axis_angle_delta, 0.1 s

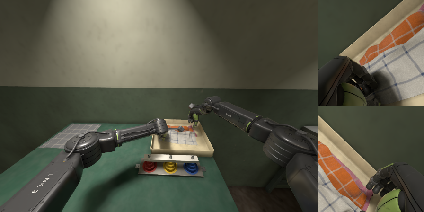R 710 -197 891, -1 7 -100, 97 23 1, 40, tips 15 19 125, 21 74 126, 4 74 125, -12 75 122, -28 77 109. L 650 -7 821, 15 -1 -99, -99 3 -15, 14, tips 15 -32 124, 21 -61 126, 4 -61 125, -13 -61 122, -28 -64 109. Base. Camera 115 3 1306, 90 4 -44, 4 -100 0

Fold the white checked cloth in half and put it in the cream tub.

right gripper: 4.0; thumb: 0.0 -0.1 0.0; index: 0.0 0.0 0.0; middle: 0.0 0.1 0.0; ring: 0.0 0.0 0.0; little: 0.0 0.0 0.0
left position: 0.2 0.0 -0.1; rotation: -0.01 0.97 -0.24 2.1; gripper: 1.3; thumb: 0.0 0.0 0.0; index: 0.0 0.0 -0.1; middle: 0.0 0.0 0.0; ring: 0.0 0.0 0.0; little: 0.0 0.1 0.0
base: 0.0 0.0 0.0
